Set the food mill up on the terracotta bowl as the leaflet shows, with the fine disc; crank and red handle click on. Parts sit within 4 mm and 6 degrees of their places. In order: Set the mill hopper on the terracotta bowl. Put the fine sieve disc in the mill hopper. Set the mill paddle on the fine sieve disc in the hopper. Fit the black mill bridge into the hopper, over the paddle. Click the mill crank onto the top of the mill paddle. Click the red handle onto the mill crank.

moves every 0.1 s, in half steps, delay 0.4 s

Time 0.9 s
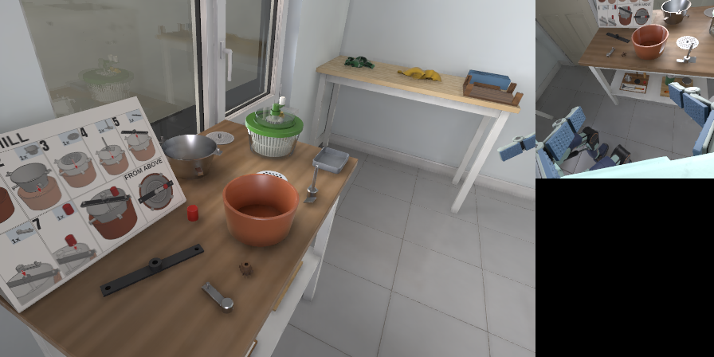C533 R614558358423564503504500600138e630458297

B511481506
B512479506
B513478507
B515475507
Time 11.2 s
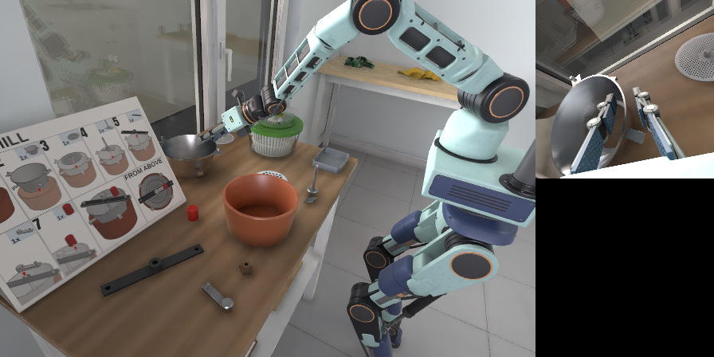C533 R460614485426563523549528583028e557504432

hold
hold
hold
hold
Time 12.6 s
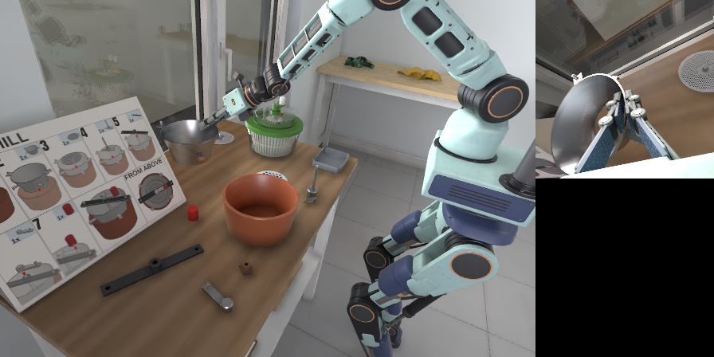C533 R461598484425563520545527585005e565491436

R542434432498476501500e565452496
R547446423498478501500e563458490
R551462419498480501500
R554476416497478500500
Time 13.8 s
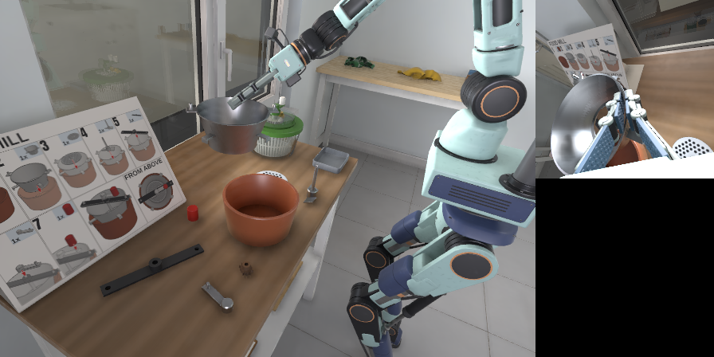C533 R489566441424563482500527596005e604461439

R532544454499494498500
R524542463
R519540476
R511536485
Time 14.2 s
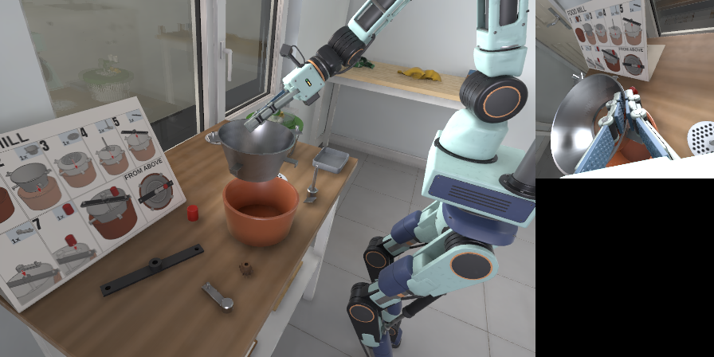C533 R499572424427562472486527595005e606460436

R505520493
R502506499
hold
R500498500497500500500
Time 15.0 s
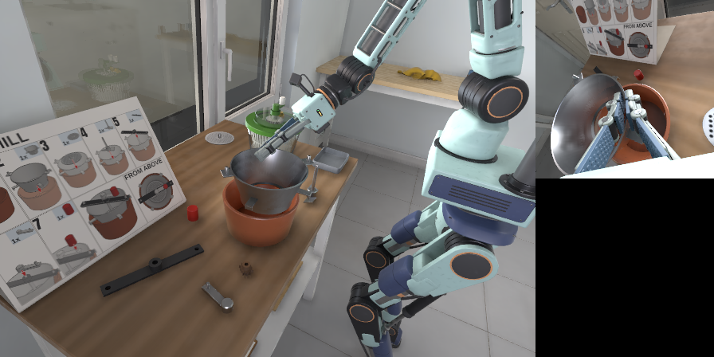C533 R505585415428563470484527595005e598463433

R523464539
R519450534
R489452528
R460472521
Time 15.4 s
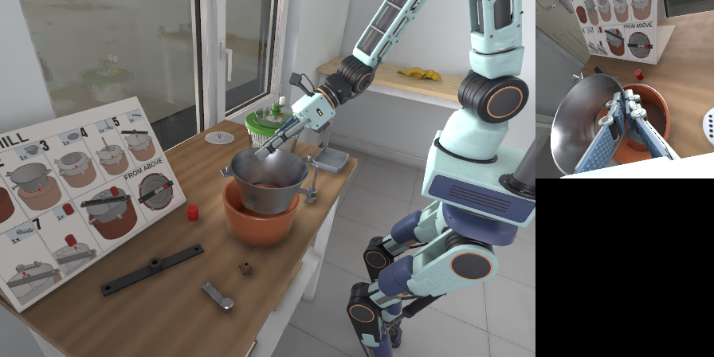C533 R506584416428563470484527595005e599463433

R461518510497502500500
R482558500
R497572497
R502568499
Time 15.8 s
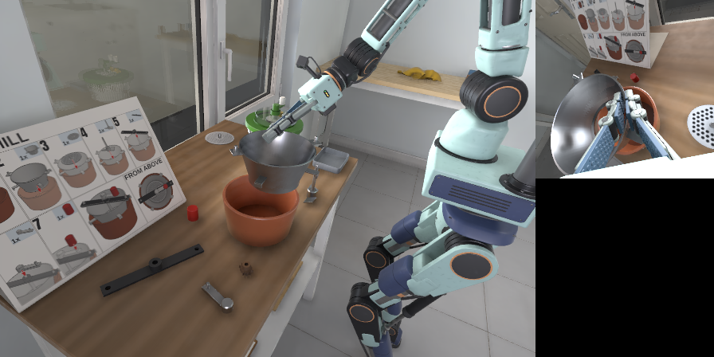C533 R508575424428562470484528595005e608459436

R503558500
R503550500
R502542499
R502534499
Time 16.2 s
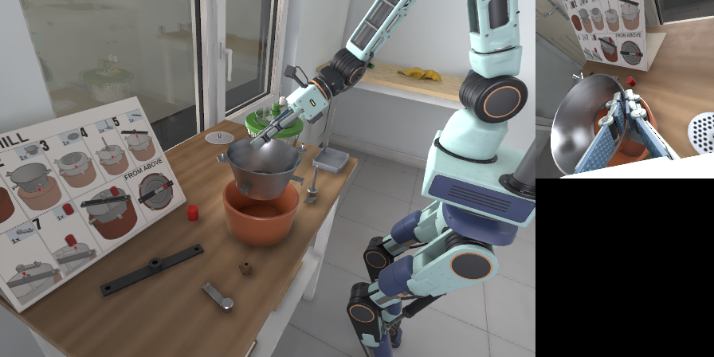C533 R503585425428562470485528595005e596464437

R500524500
R501516502
R501508502
hold
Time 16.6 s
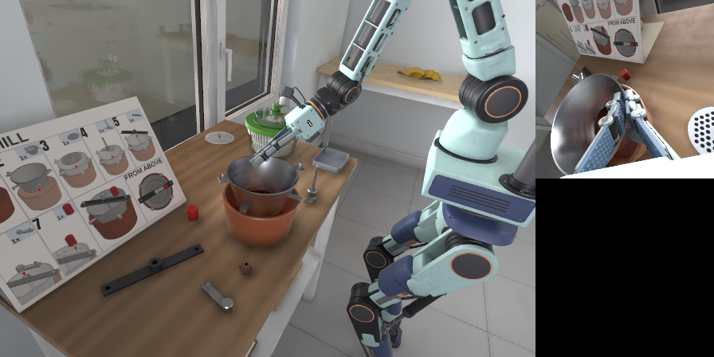C533 R503596425428562470485528595005e586471437

hold
hold
R500500500501500502524
hold
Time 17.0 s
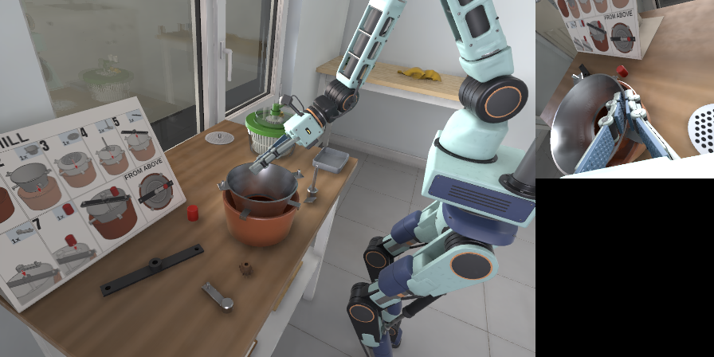C533 R503600425428562470485528595005e582473438

hold
R502502499
hold
hold
R503492503
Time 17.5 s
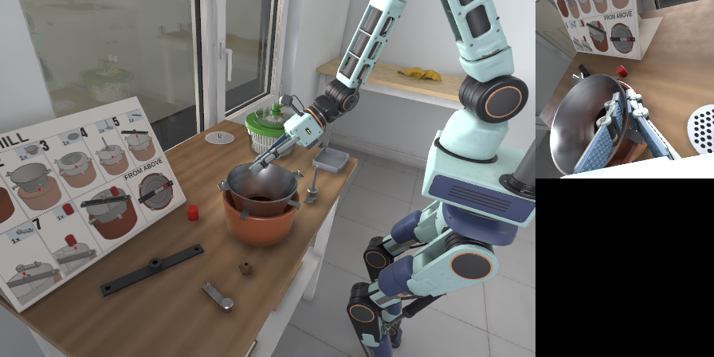C533 R503600425428562470485528595014e582473437

R509478508
R516464513
R520456517
R519456518500500500506
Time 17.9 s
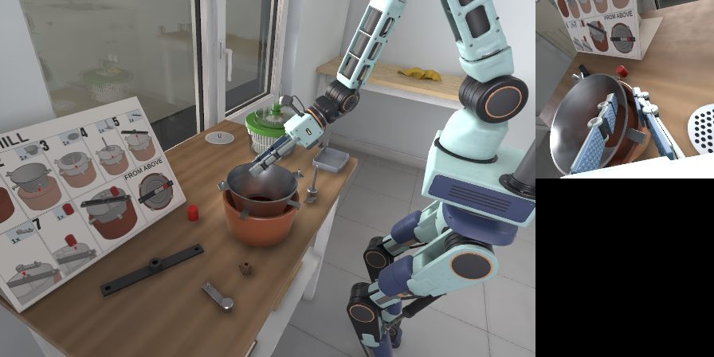C533 R503600425428562470485528595030e582474437

R517460517
R515464514500500500520
R513470509
R508480506
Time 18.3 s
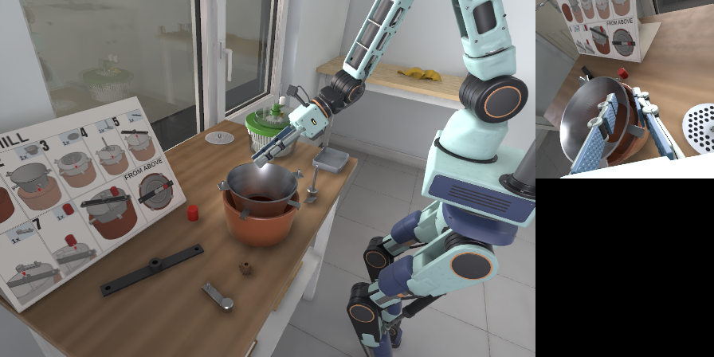C533 R506593427428562470485528595030e590468438

R503490503
hold
hold
R489498520
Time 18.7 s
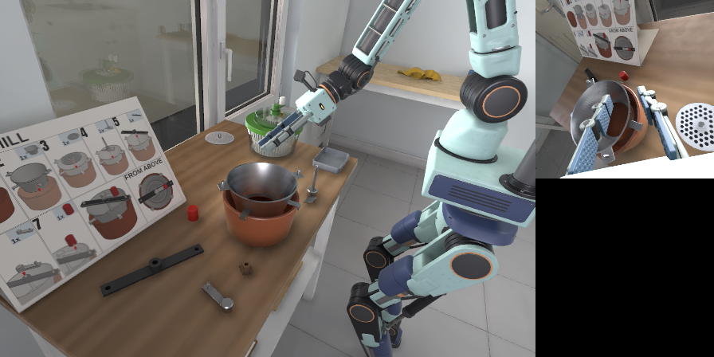C533 R510585430427562470485528595050e599463439

R478494542500502500497
R470494560500508497500
R465492570500518494495
R465494573501526492500
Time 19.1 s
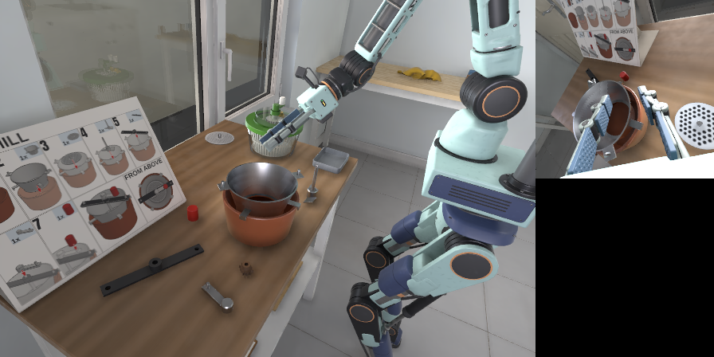C533 R510584431428562470485528595050e600462439

R465496575502532490500
R465496573504536489500
R465498570504536489500
R465498570504536489500
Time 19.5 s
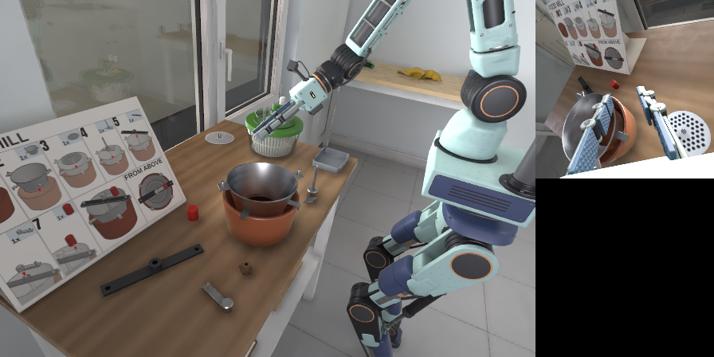C533 R504583443427564475492528596045e599464442

R466500571504536489496
R468502573504534489500
R466504571502534490496
R466506574503536492500
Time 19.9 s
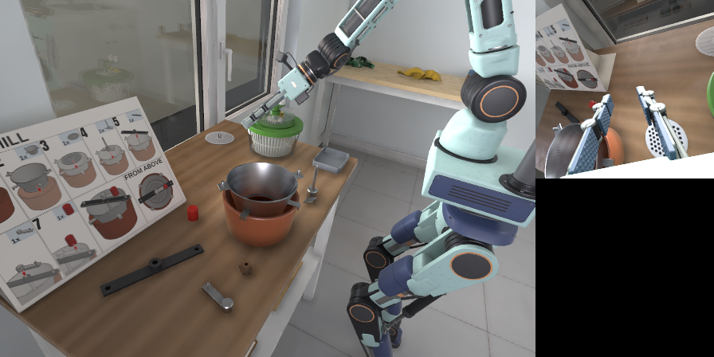C533 R496582459429570495518526595045e598464443

R466508571505534490500
R467510568504534489500
R468514573504536489500
R467518568502534490500
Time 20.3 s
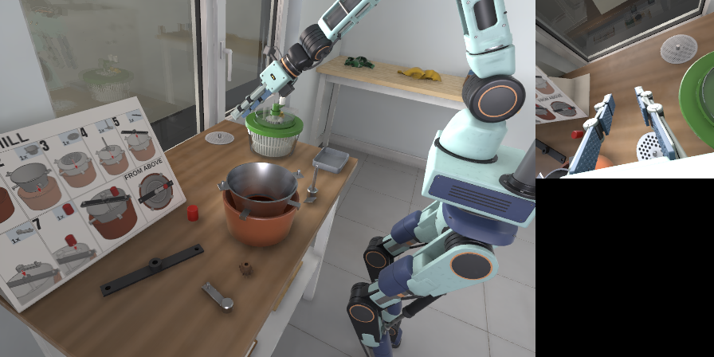C533 R489583475436576514545521587039e593467447

R467522566502534490500
R470526569504534489500
R471532565504534489500
R473536560503534492500
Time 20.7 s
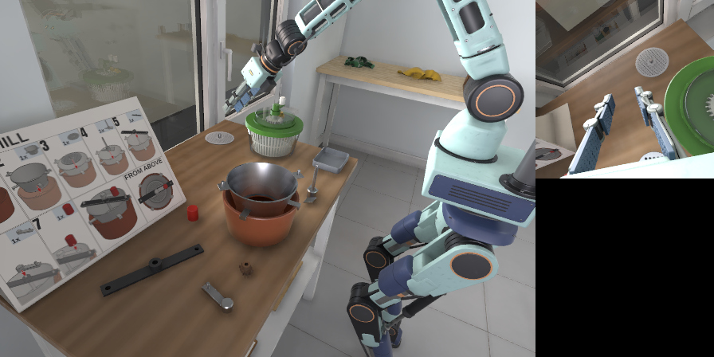C533 R482586491449580532568514572039e585475453

R473540558503532492500
R475546551505524493500
R479552550503516495500
R483550541502508499500
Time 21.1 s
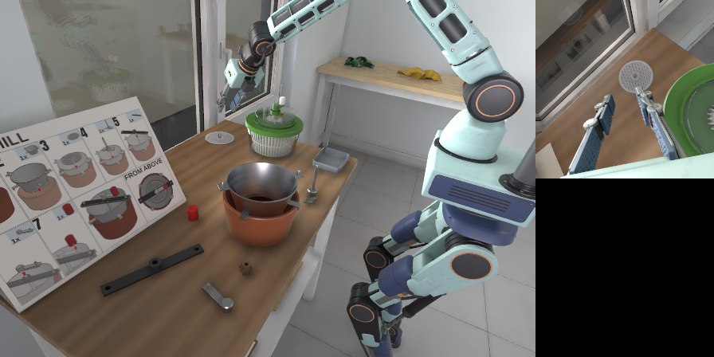C533 R475592506467583544585506552039e572488458

R486546530
R490540519501500502500
R493532514
R498518507
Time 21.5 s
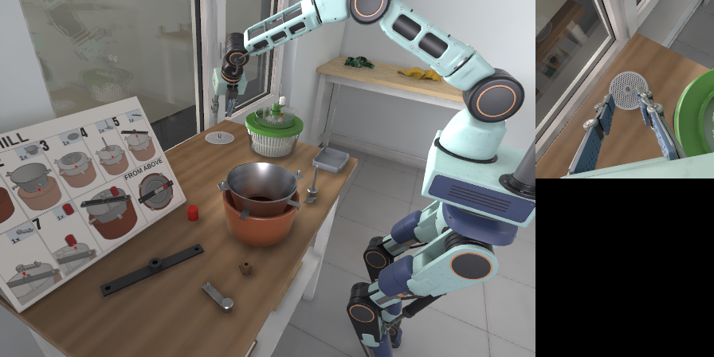C533 R470602518481584551594500535039e561507461

hold
hold
hold
R497520505500500500486
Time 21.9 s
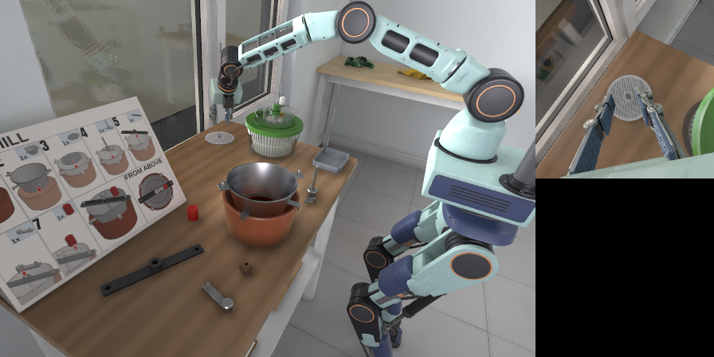C533 R468611523482584551594500533039e558517463

R496538511
R497548515
R496542514
R496536511
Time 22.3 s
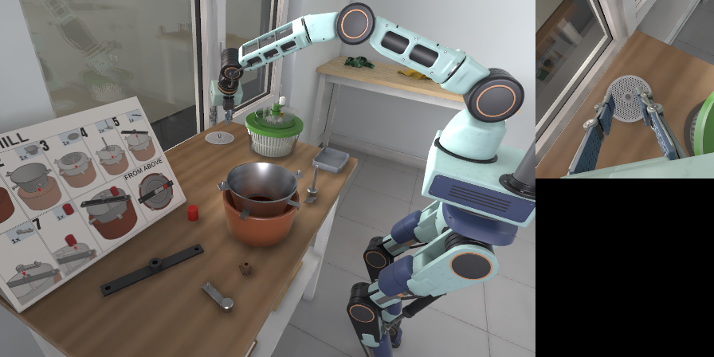C533 R468612523482584552594500533039e558517463

R497532508
R498524507
R500516506
R500508503
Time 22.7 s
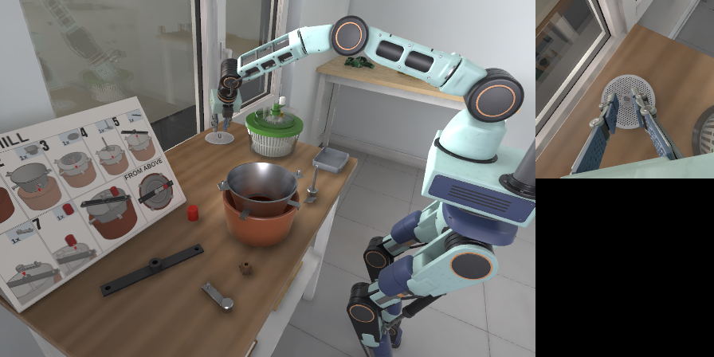C533 R467621526482584552594500533025e556525465

hold
hold
R500500500500500500474
hold
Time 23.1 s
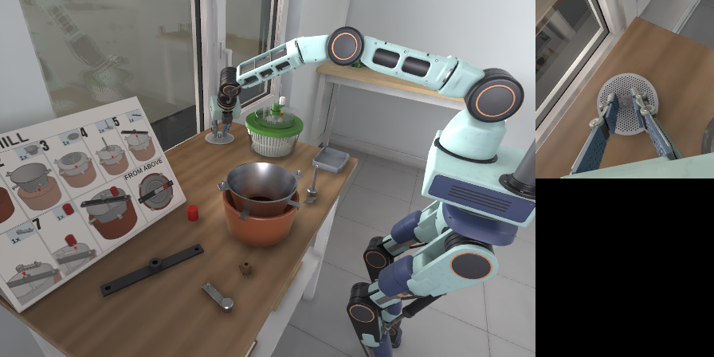C533 R467626527482584552594500533025e555531466

hold
hold
hold
hold
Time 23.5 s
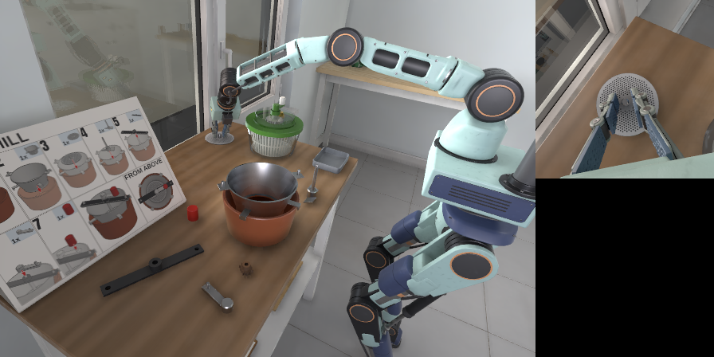C533 R467627528482584552594500533021e555531466

hold
hold
R500482500
R502462499
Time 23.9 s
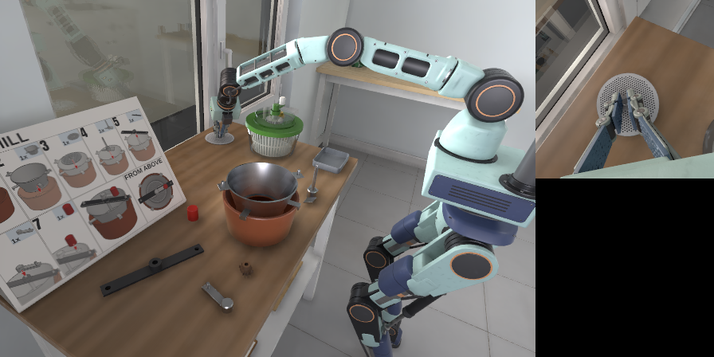C533 R467627528482584552594500533010e555531466

R502442496500498500500
R504430489500494500500
R506416479500486500500
R511408470500478500500
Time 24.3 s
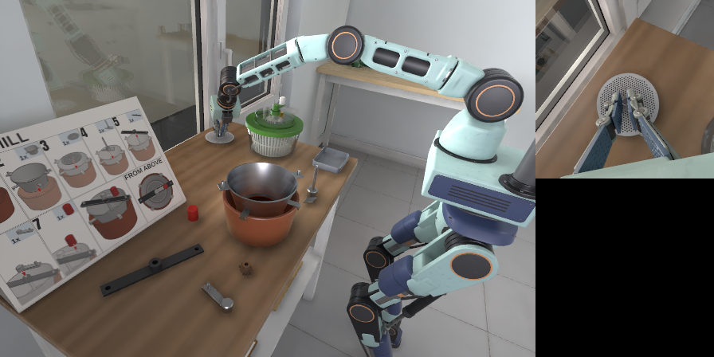C533 R467624528482584552594500533010e556530466

R514408461500472500500
R515414453499466498500
R517422446499464498500
R520430438499464498500
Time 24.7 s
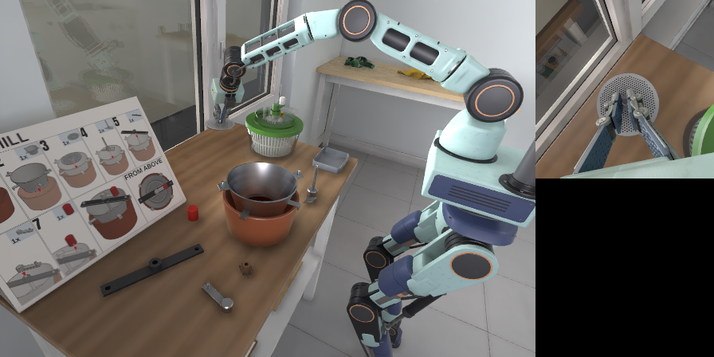C533 R468608524477583550591500541010e559516466

R524436429499464498500
R524444427500466500500
R524450421500464500500
R526456417499464498500
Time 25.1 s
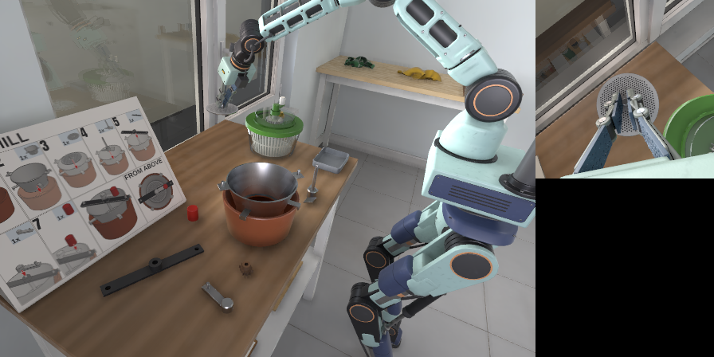C533 R471590513465583543578500563010e571494465

R529462414499464498500e552456487
R529470411499464498500
R529476411499466498500
R531478410499464498500
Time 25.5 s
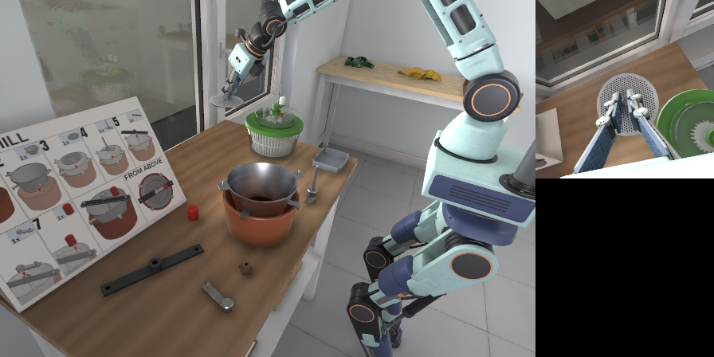C533 R477577496455583532558500581010e584479463

R529484409499464498500
R529488409499464498500
R529494409499464498500
R531498407499464498500
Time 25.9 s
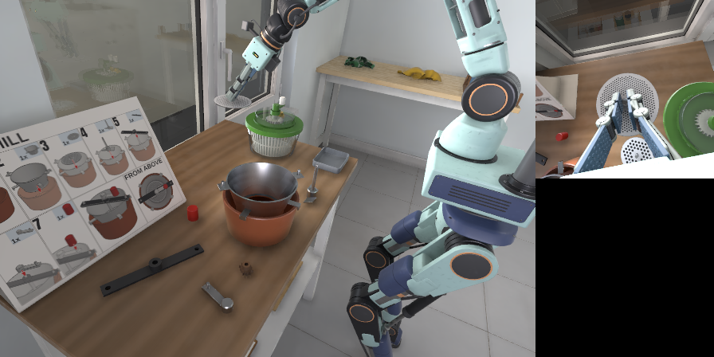C533 R483571477448583519535500594010e595470460

R530502406500464500500
R529504409500464500500
R531510407499464498500e508506528
R531514410497466500500
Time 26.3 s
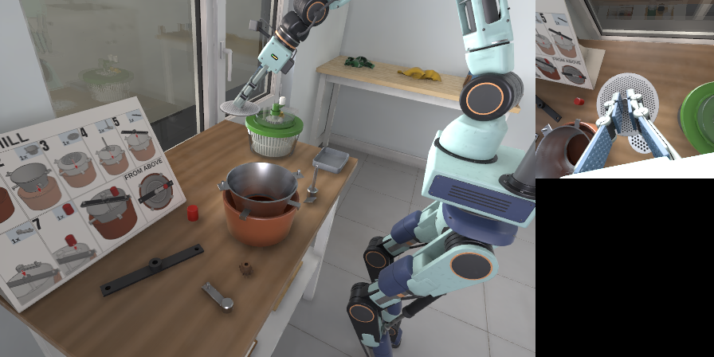C533 R490568456446584504508500600010e603466460

R529520411497466500500
R529526409499468498500
R527532415499476498500
R525536425500484500500
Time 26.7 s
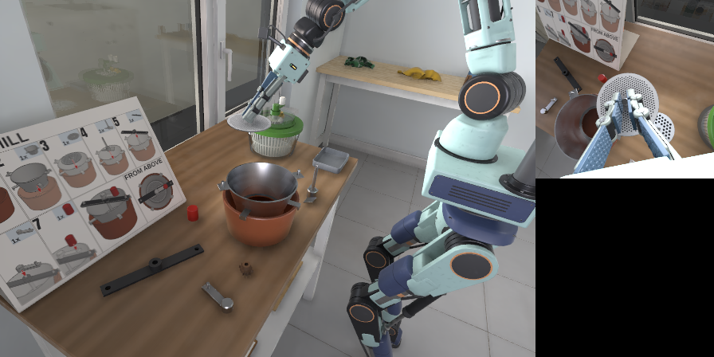C533 R497570436446584490481499598010e607465462

R523540438500492500500
R518540450
R511538467
R507538478
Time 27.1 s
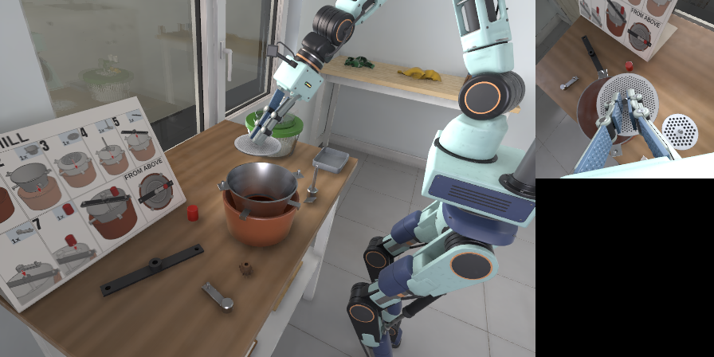C533 R503576417450584479461500592010e604467463

R505532488
R502524496
R502512499
hold
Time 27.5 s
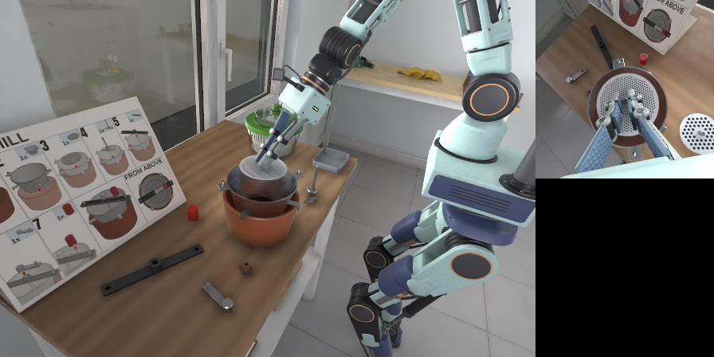C533 R506585407450584477459500591010e599466453

hold
R498518501
R497540503
R497554500
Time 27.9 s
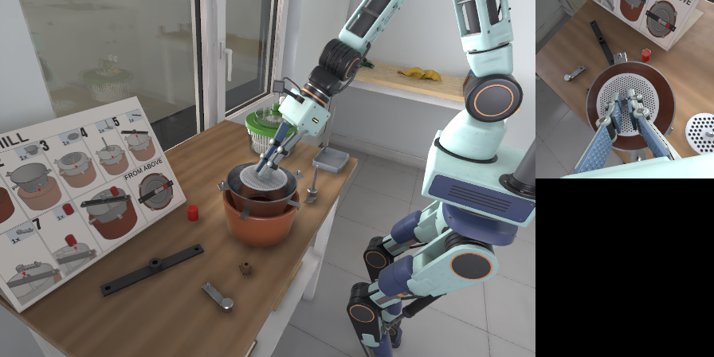C533 R507589406451584477459500591010e596466447

R497556500
R498552501
R498546501e469520458
R500538503e474520473
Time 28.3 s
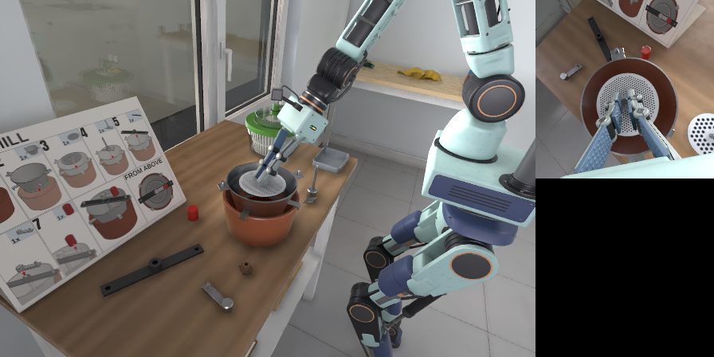C533 R506595406451584477458500591010e593467443

R500534503
R500524500
R500516500
R501508502
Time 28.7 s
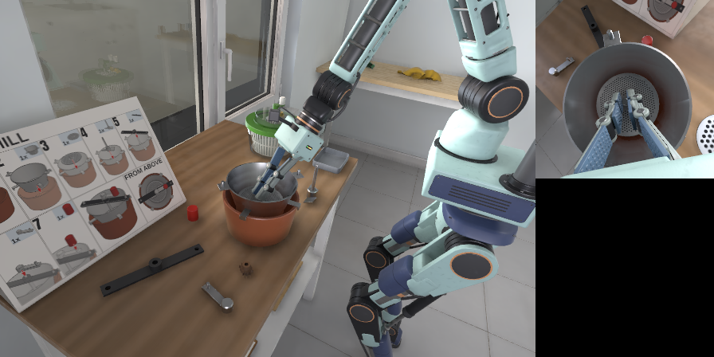C533 R506607406451584477459500591010e585471431

hold
hold
hold
R500500500500500500517
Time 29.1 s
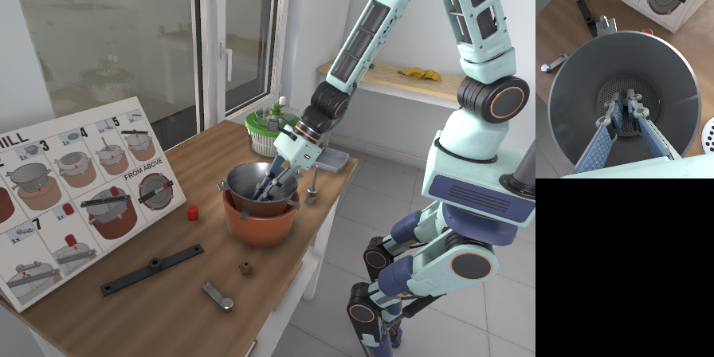C533 R506611406451584478459500591010e581474427

hold
hold
hold
hold
hold
